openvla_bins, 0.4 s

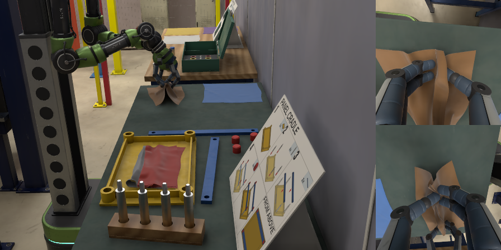R -101 -186 1869, 4 91 40, -100 1 6, 0, tips 0 -6 142, 12 7 144, -12 7 144. L -90 -185 2059, 3 92 40, 100 -1 -5, 9, tips 0 12 142, 12 -14 144, -12 -14 144. Base. Camera 668, -4 -91 -40

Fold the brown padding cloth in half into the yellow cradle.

128 128 128 128 128 128 0 128 128 128 128 128 128 128 128 128 128 128 128 128 128 128 52 128 133 130 128 123 129 128 123 129 128 128 128
